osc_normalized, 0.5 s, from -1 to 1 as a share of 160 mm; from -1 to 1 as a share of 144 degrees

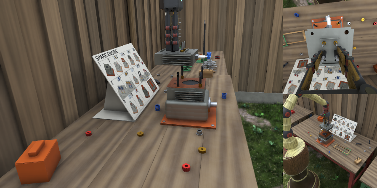R 592 -59 286, 0 1 -100, 6 100 1, 49. Base. Camera 446 755 381, 32 -89 -33, -95 -31 -7

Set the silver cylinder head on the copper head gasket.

[-0.005, -0.020, -0.097, -0.001, 0.001, 0.020, 0.46, 0.000, 0.000, 0.000]
